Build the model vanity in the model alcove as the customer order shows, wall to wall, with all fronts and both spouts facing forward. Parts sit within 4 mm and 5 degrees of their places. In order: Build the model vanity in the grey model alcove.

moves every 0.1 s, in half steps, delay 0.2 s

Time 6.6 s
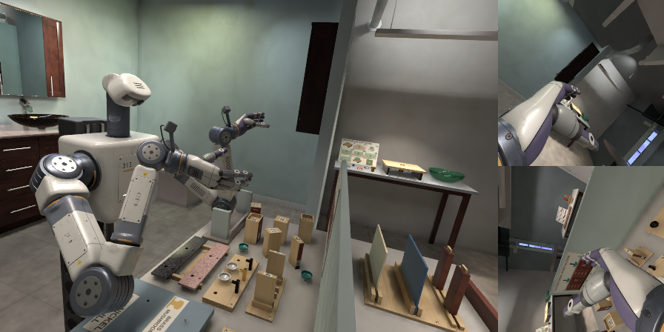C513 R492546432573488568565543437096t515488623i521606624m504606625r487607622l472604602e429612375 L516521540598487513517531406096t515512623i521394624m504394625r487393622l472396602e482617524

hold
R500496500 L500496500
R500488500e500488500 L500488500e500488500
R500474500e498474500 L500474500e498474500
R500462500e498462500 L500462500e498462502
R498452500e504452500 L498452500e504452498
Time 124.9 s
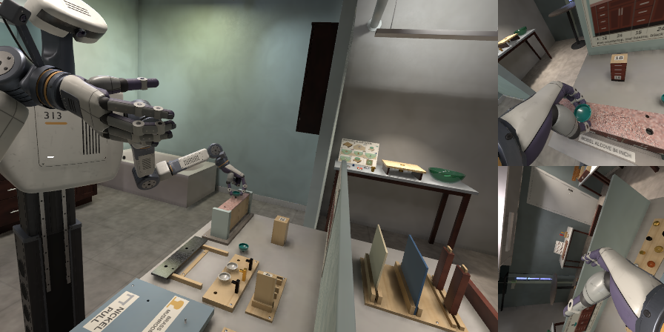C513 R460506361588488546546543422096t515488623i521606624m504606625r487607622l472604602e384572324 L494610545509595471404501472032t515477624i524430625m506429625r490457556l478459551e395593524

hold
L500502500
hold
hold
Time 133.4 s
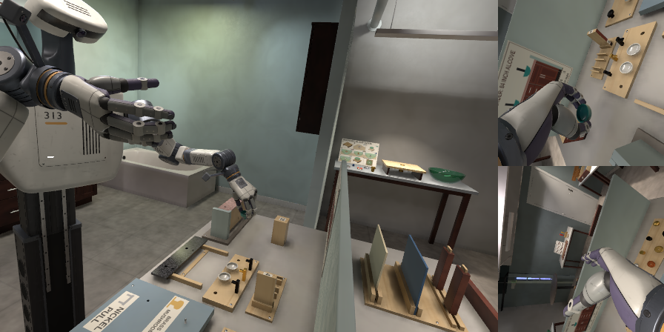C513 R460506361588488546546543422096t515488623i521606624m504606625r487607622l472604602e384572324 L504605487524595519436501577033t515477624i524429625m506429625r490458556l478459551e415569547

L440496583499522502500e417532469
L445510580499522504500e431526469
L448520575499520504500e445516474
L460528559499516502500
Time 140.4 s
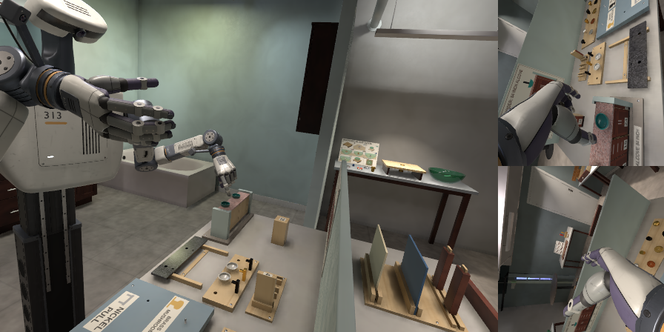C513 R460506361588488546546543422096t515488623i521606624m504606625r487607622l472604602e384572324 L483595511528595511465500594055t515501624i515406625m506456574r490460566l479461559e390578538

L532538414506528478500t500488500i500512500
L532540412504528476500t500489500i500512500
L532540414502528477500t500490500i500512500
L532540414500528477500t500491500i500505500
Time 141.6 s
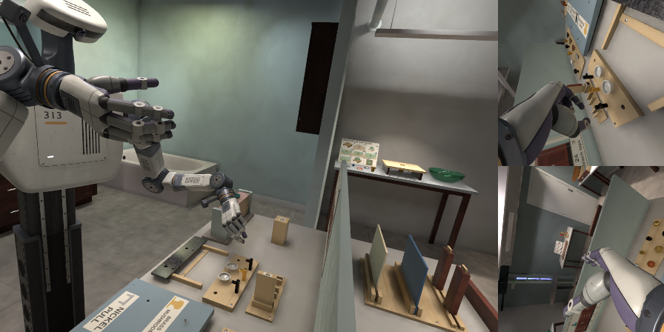C513 R460506361588488546546543422096t515488623i521606624m504606625r487607622l472604602e384572324 L505620457570570483523500597011t516472624i516435625m506456574r490460566l479461559e407596524

hold
L501504498
hold
Lr500500499
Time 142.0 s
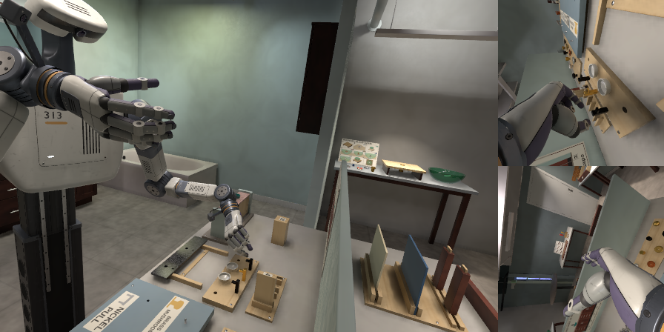C513 R460506361588488546546543422096t515488623i521606624m504606625r487607622l472604602e384572324 L509626452573564475532500595014t515474624i515433625m506456575r490460567l479461559e411598520

L502504499
L508520498498502501500
L515536496499504502500
L517540495
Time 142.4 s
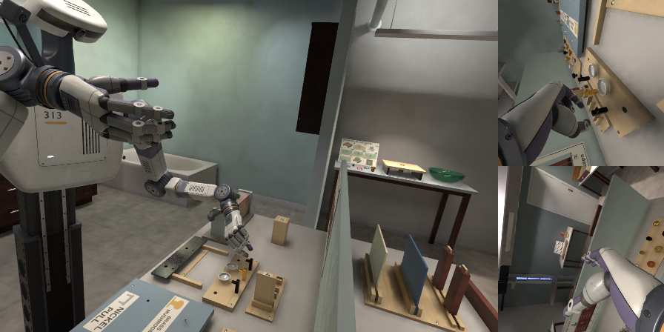C513 R460506361588488546546543422096t515488623i521606624m504606625r487607622l472604602e384572324 L509627452573564475532500595015t515474624i515433625m506456575r490460566l479461559e411598520

L513534496
L507520496
hold
hold
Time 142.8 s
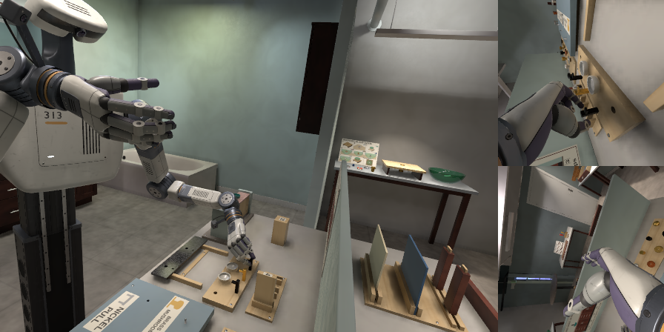C513 R460506361588488546546543422096t515488623i521606624m504606625r487607622l472604602e384572324 L512634451571565474534501594015t515474624i515433625m506456575r490460566l479461559e414599518

Lt500495500i500504500
hold
Lt500495500i500505500
Lt500496500i500505500
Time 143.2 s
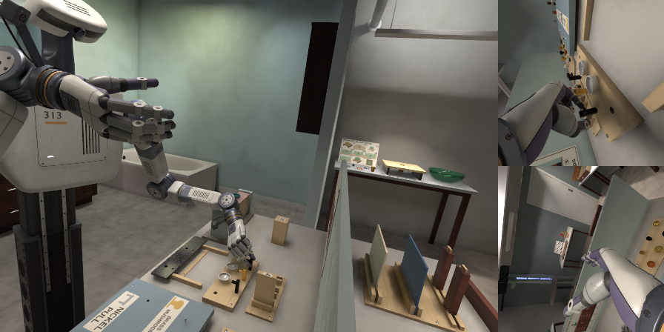C513 R460506361588488546546543422096t515488623i521606624m504606625r487607622l472604602e384572324 L513635451572565474534501594010t515471624i515435625m506456575r490460566l479461559e415599517

Lt500496500i500505500
Lt500496500i501505500
Lt500495500i501505500
Lt500499500i500501500
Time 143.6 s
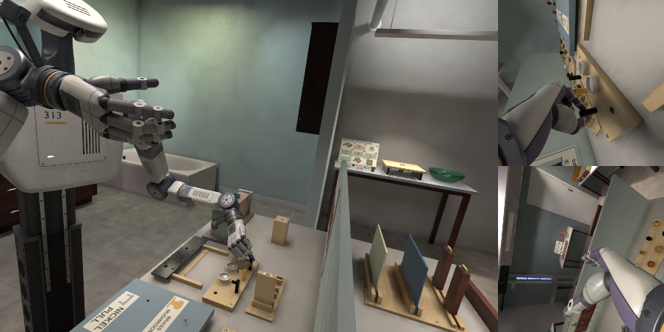C513 R460506361588488546546543422096t515488623i521606624m504606625r487607622l472604602e384572324 L512635451572565474534501594003t515467624i516440626m506456575r490460566l479461559e415599517

Lt500496498i500505498m500500499
Lt501491497i501509497m500500497r500500497l500500497
Ll501500497
Lm500500497r500500497
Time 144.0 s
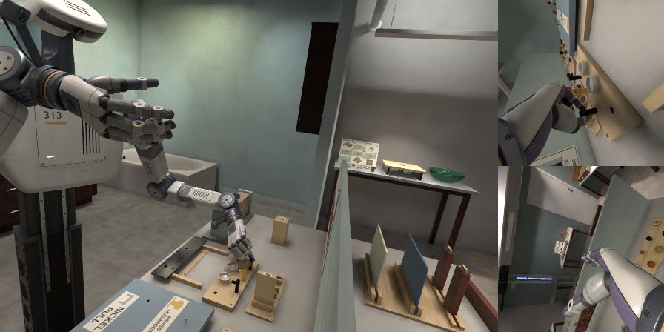C513 R460506361588488546546543422096t515488623i521606624m504606625r487607622l472604602e384572324 L512635451571565474534501594001t515466624i516442625m506456574r490460566l479461559e415599517

Lm500500497r500500497l501499498
Lm500500497l500500498
Lm500500497r500500497l500500498
Lm500500497r500500497l500500498
L500492500
L500478500m500500497r500499498l500499498
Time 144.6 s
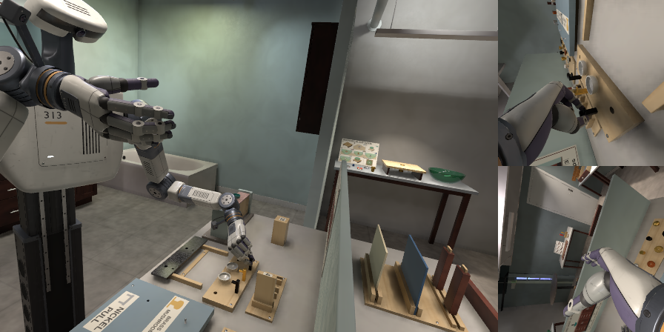C513 R460506361588488546546543422096t515488623i521606624m504606625r487607622l472604602e384572324 L512635451571565474534501594001t515465624i516443626m507456569r490460560l479460554e415599517

L500456500
L498438501m500500497r500499498
L501420502e513488517
L501406502m500499498r499499499l500499499e519486517
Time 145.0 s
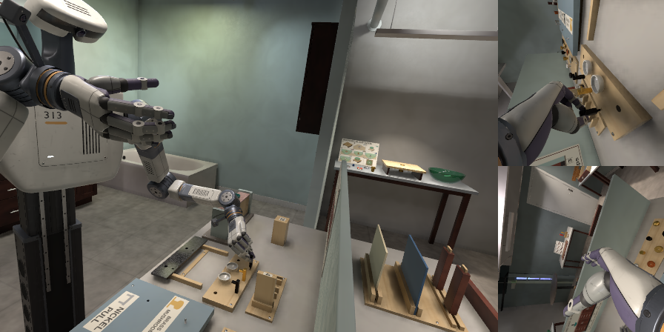C513 R460506361588488546546543422096t515488623i521606624m504606625r487607622l472604602e384572324 L512630451571565474534501594001t515465624i516443626m507456565r490459558l478459552e415599519

L502396506e525482524
L498394515e526476528
L496404537r500498499
L491424563
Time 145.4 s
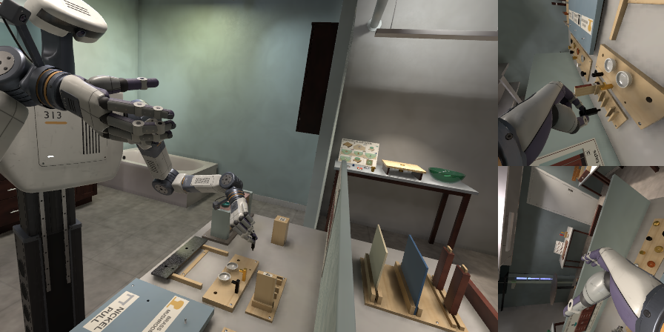C513 R460506361588488546546543422096t515488623i521606624m504606625r487607622l472604602e384572324 L512608452572565474534501594001t515465624i516443626m507455563r490458556l478458551e421594525

L487448587
L486472599
L486488606
L486498608
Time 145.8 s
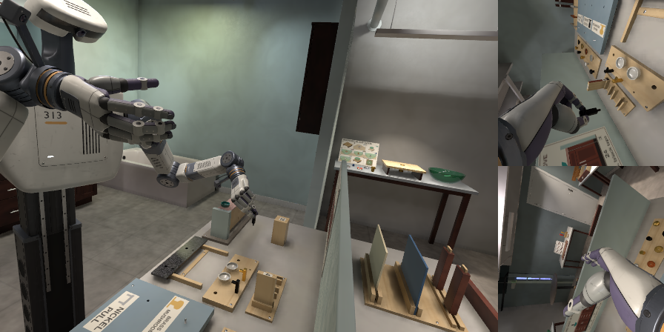C513 R460506361588488546546543422096t515488623i521606624m504606625r487607622l472604602e384572324 L511595463571565474534501594001t515465624i516443626m507455563r490457556l478458551e419589530

L487500610
L487502610498500501500
L485502610
L485502610
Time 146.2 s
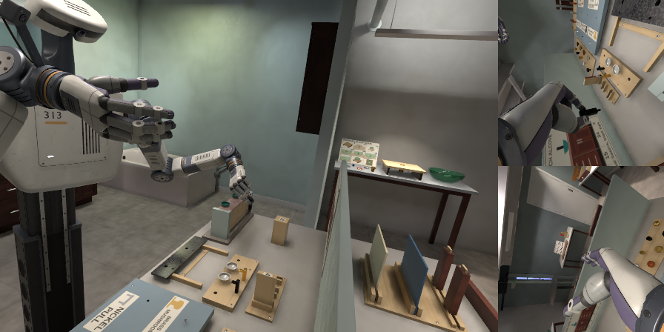C513 R460506361588488546546543422096t515488623i521606624m504606625r487607622l472604602e384572324 L507593485572565474534501594001t515465624i516443626m507455563r490457556l478458551e410586534

L486502608
L486502608
L486504608
L486504606
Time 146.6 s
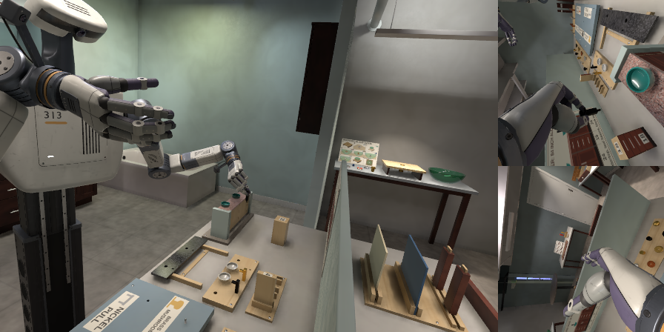C513 R460506361588488546546543422096t515488623i521606624m504606625r487607622l472604602e384572324 L504593508571564473534502594001t515465624i516443626m507455563r490457556l478458551e405583537

L485510604
L488516597
L490528577
L494536552
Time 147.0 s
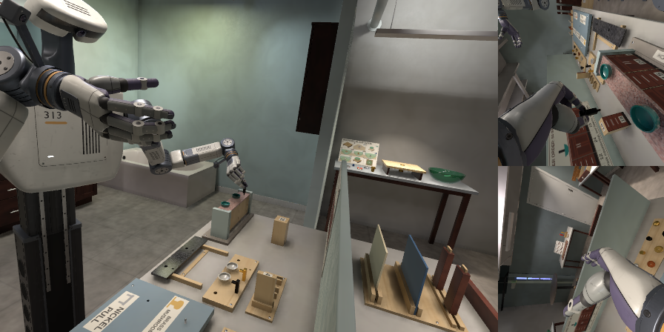C513 R460506361588488546546543422096t515488623i521606624m504606625r487607622l472604602e384572324 L501594533571564473534502594001t515465624i516443626m507455563r490457556l478458551e406579541

L495534528
L499518511
hold
hold
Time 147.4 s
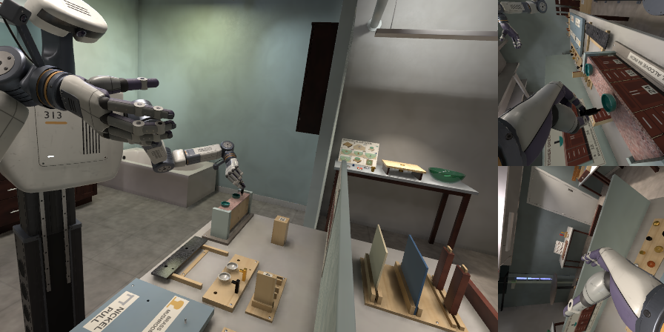C513 R460506361588488546546543422096t515488623i521606624m504606625r487607622l472604602e384572324 L499600543571564473534502594001t515465624i516443626m507455563r490457556l478458551e407578541

hold
L499510498
L499518498499498502500
L500518500
L500512500
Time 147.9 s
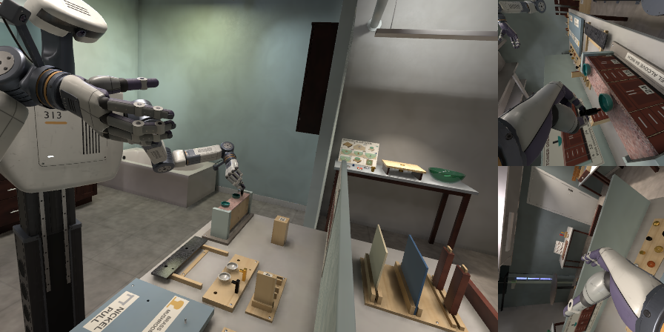C513 R460506361588488546546543422096t515488623i521606624m504606625r487607622l472604602e384572324 L499601543571565473534502594001t515465624i516443626m507455563r490457556l478458551e407578541

L500508500
L500506500
L500508500
L500508500
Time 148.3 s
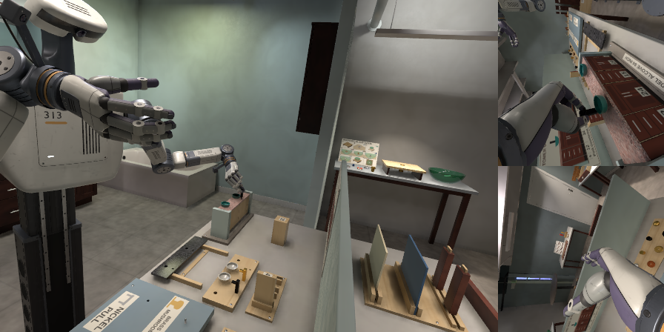C513 R460506361588488546546543422096t515488623i521606624m504606625r487607622l472604602e384572324 L499604543571565473533503594001t515465624i516443626m507455563r490457556l478458551e407579540

hold
hold
hold
L500504500
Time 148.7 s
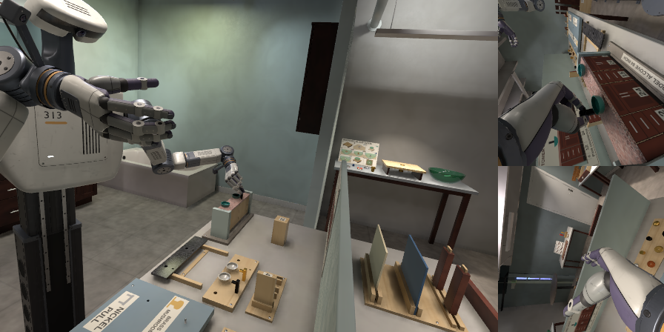C513 R460506361588488546546543422096t515488623i521606624m504606625r487607622l472604602e384572324 L499606543571565473533503594001t515465624i516443626m507455563r490457556l478458551e407579540

L500508500500498500500
L500508500
L500506500
hold
hold
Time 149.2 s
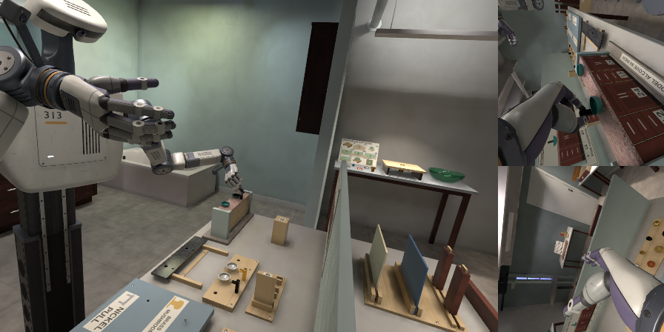C513 R460506361588488546546543422096t515488623i521606624m504606625r487607622l472604602e384572324 L499607543571565474532503595001t515465624i516443626m507455563r490457556l478458551e407580540

Lt501494498i501506498
Lt500498499i500502499
Lt500501500i500499500
Lt500503500i500497500
Lt500505500i499495500
Lt500506500i499493500m500502503r500502504l500502504
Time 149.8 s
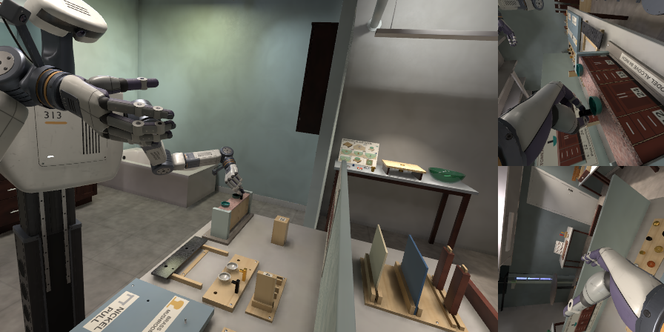C513 R460506361588488546546543422096t515488623i521606624m504606625r487607622l472604602e384572324 L499607543571565474532503595003t515466624i516442626m507455563r490457556l478458551e407580540

Lt500503500i499495500m500501503l500501503
Li500498500m500501507r500502507l501502505
Lr500500504l500500503
Lr500500504l500500503
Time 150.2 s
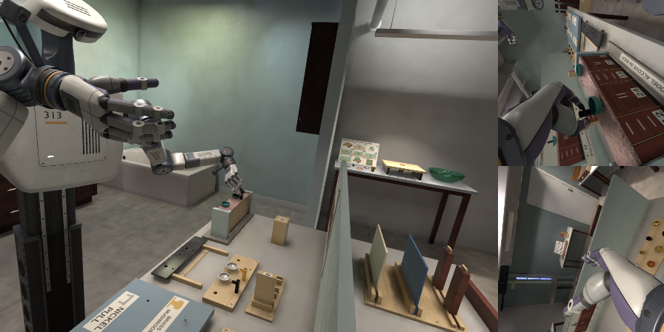C513 R460506361588488546546543422096t515488623i521606624m504606625r487607622l472604602e384572324 L499607543571565474532503595011t514472624i515435626m507456565r490458559l478460554e407580540

Lm500500502l500500502
Lm499500502r500500502
Lm499500502l501500501
Lm500500502r500501501l501500501
L494488502m500500502r500501501e494490508
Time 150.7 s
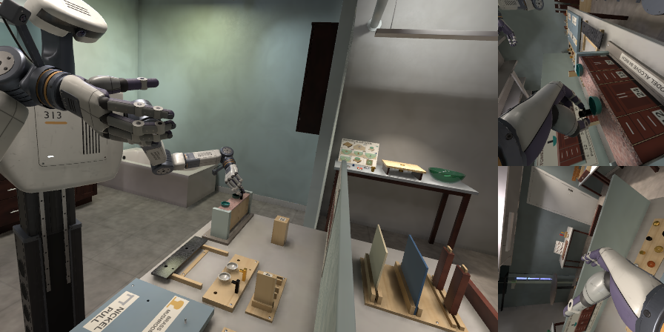C513 R460506361588488546546543422096t515488623i521606624m504606625r487607622l472604602e384572324 L499607543571565474532503595011t515471624i515434626m506457572r490459565l478460558e407580540

L487464504m500500502l500501501
L480450489
L476450459
L482466426t501503500i500498500
L490490405
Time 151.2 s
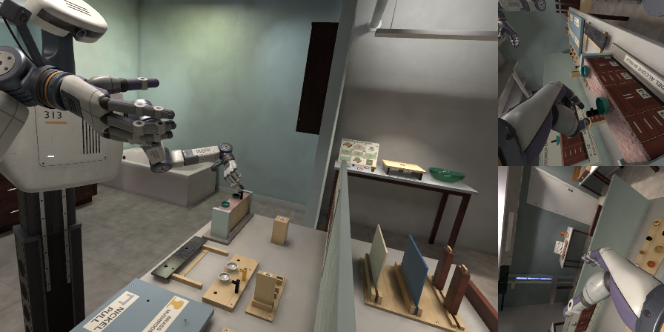C513 R460506361588488546546543422096t515488623i521606624m504606625r487607622l472604602e384572324 L496600542571565474532503595011t515471624i515434626m506457574r490460566l478461559e402579540

L498510397t500502500
L501520394e477530469
L502524396500500500500e479526470
L500524396e483528469
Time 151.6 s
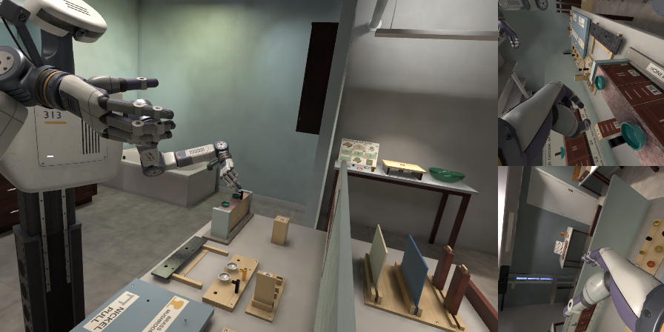C513 R460506361588488546546543422096t515488623i521606624m504606625r487607622l472604602e384572324 L495598525571565474532502595014t515474624i515433626m506457574r490460566l478461560e397583536

L500522396499500498500e489528468
L501524394
L502522396
L503522398
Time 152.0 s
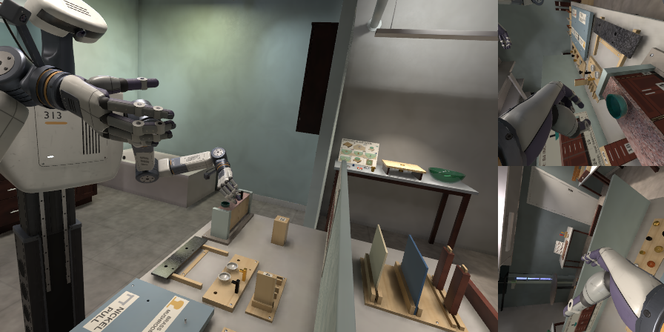C513 R460506361588488546546543422096t515488623i521606624m504606625r487607622l472604602e384572324 L495603503571565475532502595014t515474624i515433626m506457574r490460566l478461560e394589530

L503522398
L502524396
L500524396502500499500
L500522396
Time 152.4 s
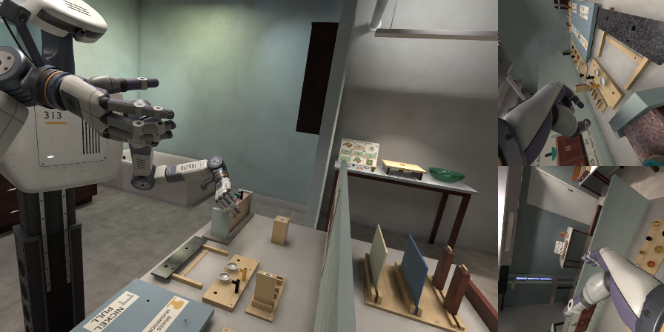C513 R460506361588488546546543422096t515488623i521606624m504606625r487607622l472604602e384572324 L496608481572565475531502595014t515474624i515433626m506457574r490460566l478461560e394594523

L502522396e516532452
L503522398e515534444
L502524396499500498500e517532441
L502524396e522522461
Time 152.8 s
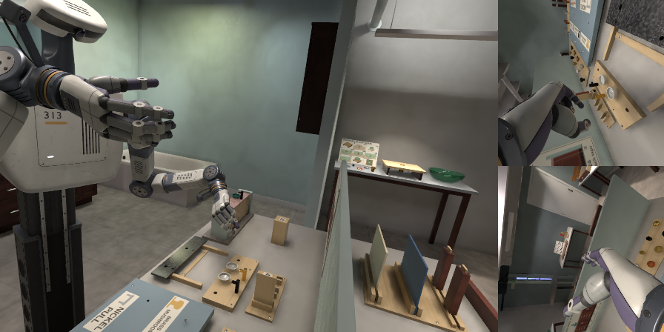C513 R460506361588488546546543422096t515488623i521606624m504606625r487607622l472604602e384572324 L496612459572565476531501595014t515474624i515433626m506457574r490460566l478461560e397600515

L503526399e529516471
L506532403e535512478
L508538417e534510480
L511542437
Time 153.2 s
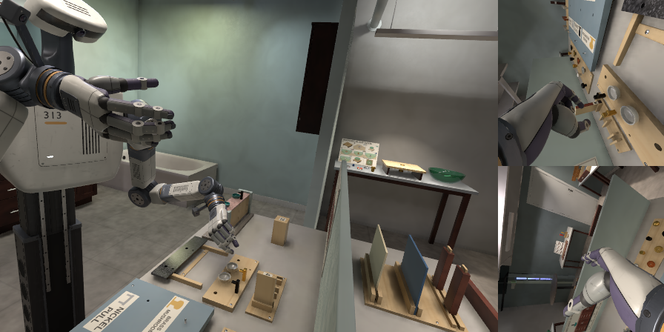C513 R460506361588488546546543422096t515488623i521606624m504606625r487607622l472604602e384572324 L497618437573565476531500595014t515474624i515433626m506457574r490460566l478461560e402605505

L510536462
L504518484
hold
hold
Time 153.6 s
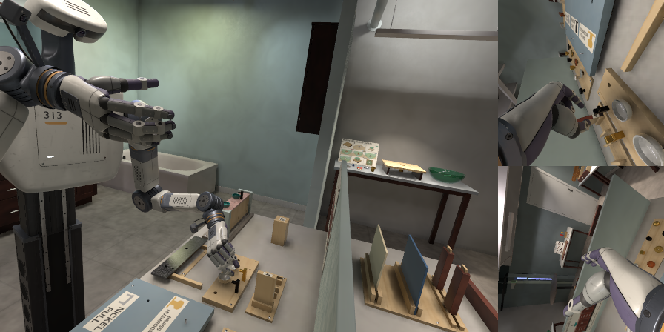C513 R460506361588488546546543422096t515488623i521606624m504606625r487607622l472604602e384572324 L499625423573565476531500595014t515474624i515433626m506457574r490460566l478461560e407607500

L501500502
hold
hold
L508520498502502499500
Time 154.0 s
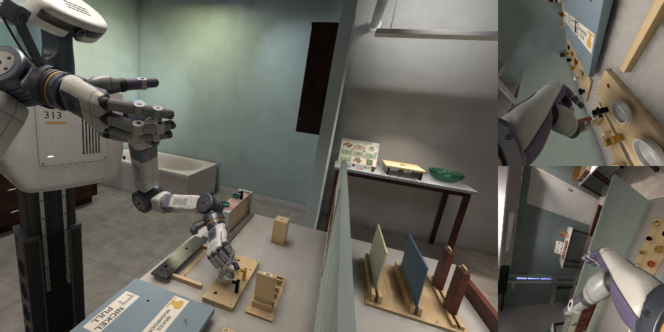C513 R460506361588488546546543422096t515488623i521606624m504606625r487607622l472604602e384572324 L499626423572564476531501595014t515474624i515433626m506457574r490460566l478461560e407608500

L515540496502504499500
L517546495
L515536496500502500500
L508518498
L502506499
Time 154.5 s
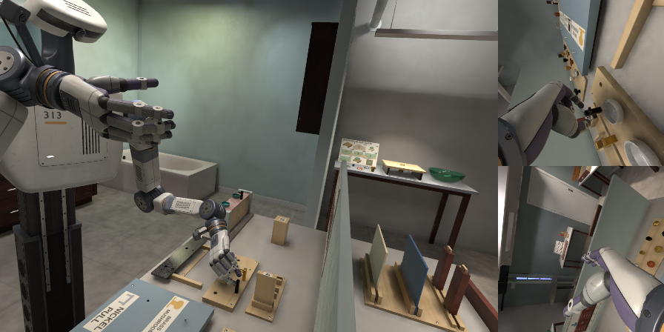C513 R460506361588488546546543422096t515488623i521606624m504606625r487607622l472604602e384572324 L501632422572565475533500594014t515474624i515433626m506457574r490460566l478461560e410607500

hold
Lt500495500i500505500
L500500500
Lt500495500i500506500
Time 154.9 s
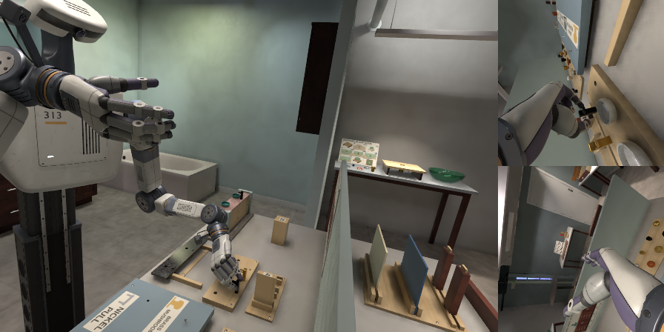C513 R460506361588488546546543422096t515488623i521606624m504606625r487607622l472604602e384572324 L502635422572564475533500594014t515474624i515433626m506457574r490460566l478461560e411607500

Lt500496500i500506500
Lt500497500i500506500
Lt500496500i501506500
Lt500496500i501507500
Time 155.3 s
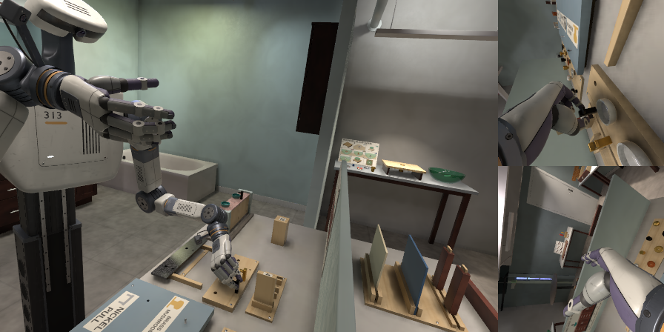C513 R460506361588488546546543422096t515488623i521606624m504606625r487607622l472604602e384572324 L502635422572565475533500594004t515468624i516440626m506457574r490460566l478461560e411608500

Lt500498499i501505498
Lt501494498i502509496m500500498r500500498l501500498
Lt501491497i502509496m500500497r500500497
Lt501490497m500500497r500500497l501499497
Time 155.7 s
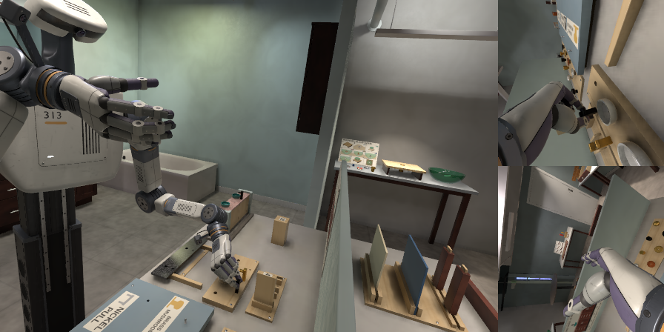C513 R460506361588488546546543422096t515488623i521606624m504606625r487607622l472604602e384572324 L502635422572564475533500594002t515467625i516443627m506457574r490460566l478461560e411608500

L500500500m500500497r500500497
Lm500500497r500500497l501500498
Li501509497m500500497r500500497l500500498
hold
